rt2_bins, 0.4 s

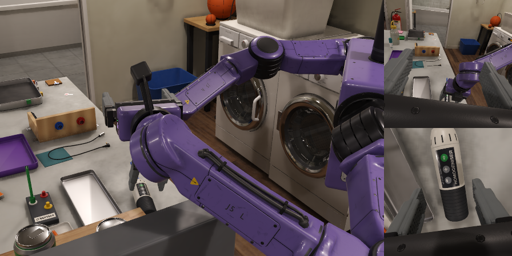R 556 146 80, 29 -6 -95, -79 -58 -20, 66. L 464 357 412, 60 -80 -7, -80 -60 -4, 94. Camera 130 1002 722, 30 -84 -45, -94 -34 1

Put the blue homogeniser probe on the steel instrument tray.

0 132 126 97 130 126 128 76 169 95 103 146 160 124 0
